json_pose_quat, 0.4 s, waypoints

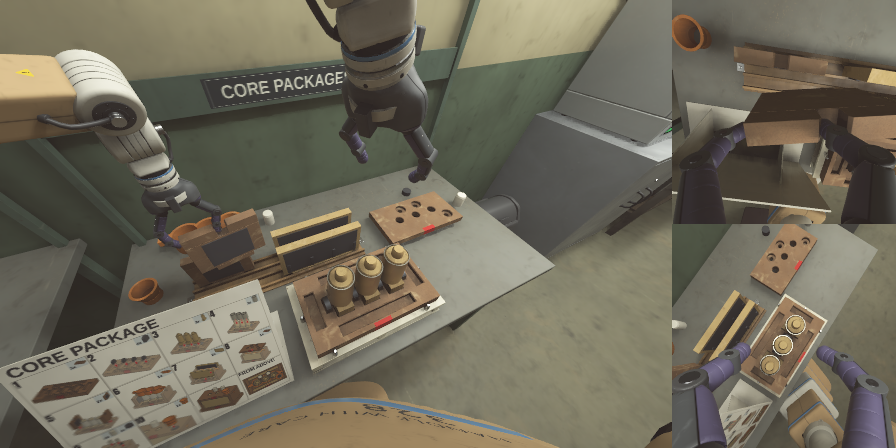R 382 -104 501, 32 -28 -90, -65 -76 1, 69, tips 0 -43 146, 0 42 147. L 455 288 288, -1 1 -100, 50 -87 -1, 67, tips 0 42 146, 0 -42 146. Base. Camera 98 -3 688, 67 -6 -74, -8 -100 0
{"right": {"position": [0.382, -0.104, 0.501], "rotation": [0.079, 0.916, -0.335, 0.206], "gripper": 0.069, "thumb": [0.000, -0.043, 0.146], "index": [0.000, 0.042, 0.147]}, "left": {"position": [0.455, 0.288, 0.288], "rotation": [0.006, -0.966, -0.258, 0.002], "gripper": 0.067, "thumb": [0.000, 0.042, 0.146], "index": [0.000, -0.042, 0.146]}, "base": [0.000, 0.000, 0.000]}

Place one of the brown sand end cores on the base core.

{"right": {"index": [0.000, 0.043, 0.147]}, "left": {"position": [0.485, 0.174, 0.310], "rotation": [-0.002, -0.884, -0.468, 0.002], "gripper": 0.053, "thumb": [0.000, 0.008, 0.137], "index": [0.000, 0.006, 0.130]}}
